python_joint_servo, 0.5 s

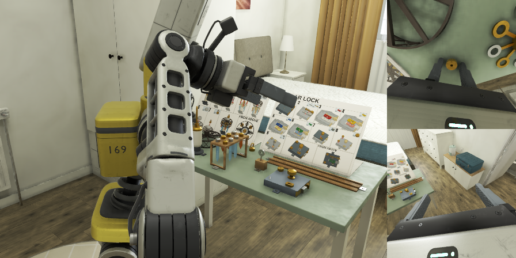R joints 46 87 42 140 -70 101 34, 252 -294 492, 90 13 -42, 24 -95 22, 110. L joints 48 86 -107 27 -36 65 -155, 149 775 13, 0 0 -100, -99 -11 0, 39. Torso joints 358. Base. Camera 65 -882 652, 7 94 -34, 100 -8 0
right.servo_j([0.794, 1.514, 0.728, 2.438, -1.219, 1.755, 0.590])
right.gripper.move(0.110)
left.servo_j([0.841, 1.500, -1.861, 0.472, -0.622, 1.127, -2.713])
left.gripper.move(0.039)
torso.move(0.358)
base.move(0.000, 0.000, 0.000)

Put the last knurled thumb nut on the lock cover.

right.servo_j([0.795, 1.511, 0.730, 2.438, -1.219, 1.758, 0.590])
left.servo_j([0.931, 1.557, -1.818, 0.549, -0.764, 1.146, -2.637])
left.gripper.move(0.015)
